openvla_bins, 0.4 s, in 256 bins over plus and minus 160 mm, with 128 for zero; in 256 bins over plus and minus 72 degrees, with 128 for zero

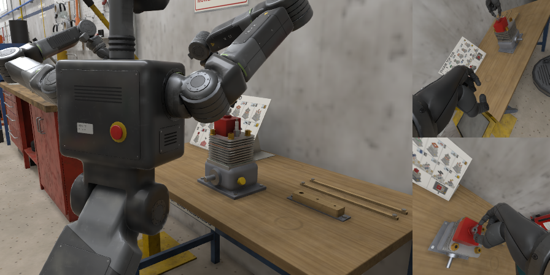R 72 -114 1193, 1 97 24, 87 -13 48, 13, tips 15 27 125, 15 67 125, 6 43 74, -10 40 65, -22 39 59. L -362 -221 1384, 0 97 24, -100 2 -7, 12, tips 17 -28 106, 17 -67 108, 6 -43 74, -10 -40 66, -21 -39 59. Base. Camera 1233, -1 -97 -24

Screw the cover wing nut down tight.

129 130 129 128 51 109 28 128 131 128 128 126 128 128 128 128 128 128 128 128 128 128 128 128 128 128 128 128 33 128 128 128 128 128 128 128 128 128 128 128 128 128 128 128 128 128 128
